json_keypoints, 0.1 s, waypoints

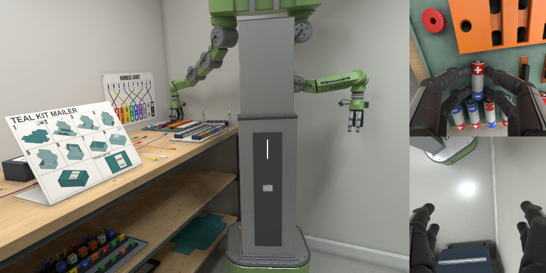R 40 -478 37, 0 0 -100, 89 -46 0, 126, tips 18 -74 147, 18 74 147, -18 74 147, -18 -74 147. L 517 580 23, 0 0 -100, -86 51 0, 17, tips 18 16 146, 18 -17 146, -18 -16 146, -18 16 146. Base. Camera -1564 133 370, 97 12 -22, 11 -99 -5
{"right": {"points": [40.2, -478.2, 157.2, -24.7, -444.2, 37.3, 104.7, -512.0, 37.0], "thumb": [18.4, -73.8, 146.7], "index": [18.4, 73.7, 146.7], "middle": [-18.4, 73.7, 146.7], "ring": [-18.4, -73.7, 146.7]}, "left": {"points": [517.0, 580.0, 142.8, 501.0, 589.5, 22.8, 532.9, 570.5, 22.8], "thumb": [18.4, 16.2, 146.0], "index": [18.4, -16.9, 146.5], "middle": [-18.4, -16.4, 146.5], "ring": [-18.4, 16.4, 146.1]}, "base": [0.0, 0.0, 0.000]}

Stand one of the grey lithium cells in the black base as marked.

{"right": {"points": [40.1, -478.6, 157.2, -24.7, -444.4, 37.3, 104.7, -512.2, 37.0]}, "left": {"points": [515.4, 576.7, 142.7, 499.7, 590.1, 22.7, 535.0, 569.1, 22.8], "thumb": [18.4, 18.4, 146.2], "index": [18.4, -19.4, 146.8], "middle": [-18.4, -17.5, 145.9], "ring": [-18.4, 19.4, 146.3]}, "base": [0.2, 0.4, 0.000]}
